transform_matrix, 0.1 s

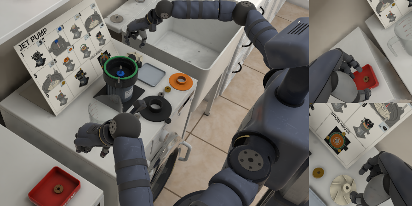R 689 -279 89, 0 1 -100, 97 25 0, 26, tips 15 19 124, 15 75 125, 6 44 74, -10 41 66, -22 39 60. L 462 322 216, 0 0 -100, -100 0 0, 25, tips 14 -19 125, 15 -74 125, 7 -43 74, -10 -40 66, -22 -39 60. Base. Camera 118 760 1059, 26 -61 -75, -87 -49 11
right matrix: -0.253 0.967 0.002 0.689 0.967 0.253 0.010 -0.279 0.010 0.004 -1.000 0.089; gripper: 0.026; thumb: 0.015 0.019 0.124; index: 0.015 0.075 0.125; middle: 0.006 0.044 0.074; ring: -0.010 0.041 0.066; little: -0.022 0.039 0.060
left matrix: 0.000 -1.000 0.002 0.462 -1.000 0.000 -0.003 0.322 0.003 -0.002 -1.000 0.216; gripper: 0.025; thumb: 0.014 -0.019 0.125; index: 0.015 -0.074 0.125; middle: 0.007 -0.043 0.074; ring: -0.010 -0.040 0.066; little: -0.022 -0.039 0.060
base: 0.000 0.000 0.000

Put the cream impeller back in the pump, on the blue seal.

right matrix: -0.262 0.965 -0.001 0.689 0.965 0.262 0.002 -0.281 0.002 0.000 -1.000 0.066; index: 0.015 0.074 0.125; little: -0.021 0.039 0.060
left gripper: 0.026; thumb: 0.015 -0.019 0.125; ring: -0.010 -0.041 0.066; little: -0.021 -0.039 0.060
